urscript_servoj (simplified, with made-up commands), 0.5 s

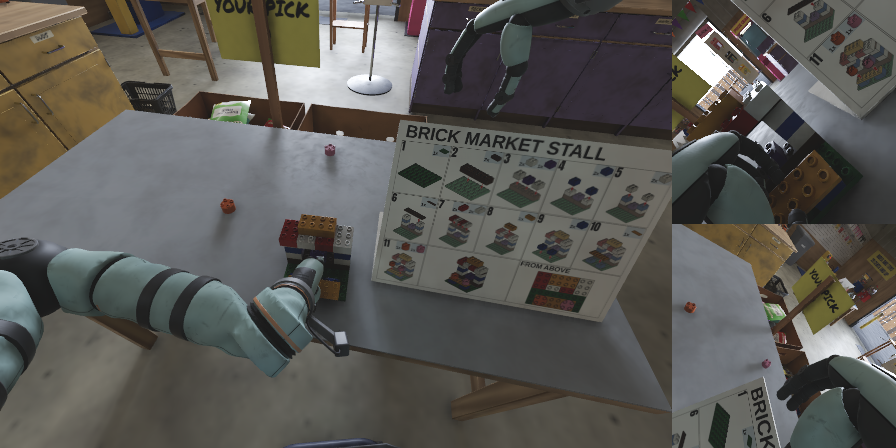R joints 89 68 -27 107 126 -120 73, 520 -198 1122, 0 0 -100, 91 42 0, 52, tips 13 7 104, 18 71 105, 3 71 105. L joints 79 38 -81 131 55 -113 134, 432 5 816, 20 -8 -98, -95 21 -21, 17, tips 15 -18 92, 15 -58 91, 5 -38 54. Torso joints 163. Base. Camera 201 -7 1271, 64 -6 -77, -7 -100 2
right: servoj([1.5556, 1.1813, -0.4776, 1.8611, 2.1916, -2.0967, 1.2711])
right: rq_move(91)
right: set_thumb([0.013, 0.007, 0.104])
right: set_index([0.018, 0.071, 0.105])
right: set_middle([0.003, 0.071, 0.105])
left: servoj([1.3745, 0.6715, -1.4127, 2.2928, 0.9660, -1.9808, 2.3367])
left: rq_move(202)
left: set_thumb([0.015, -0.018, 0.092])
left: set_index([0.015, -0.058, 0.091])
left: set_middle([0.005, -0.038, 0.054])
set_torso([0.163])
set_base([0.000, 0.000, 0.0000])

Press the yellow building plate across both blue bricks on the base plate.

right: servoj([1.5547, 1.1809, -0.4772, 1.8600, 2.1909, -2.0964, 1.2698])
right: set_thumb([0.013, 0.008, 0.104])
left: servoj([1.3795, 0.6500, -1.4209, 2.2438, 0.9475, -1.9822, 2.3147])
left: rq_move(250)
left: set_thumb([0.014, -0.022, 0.090])
left: set_index([0.015, -0.053, 0.089])
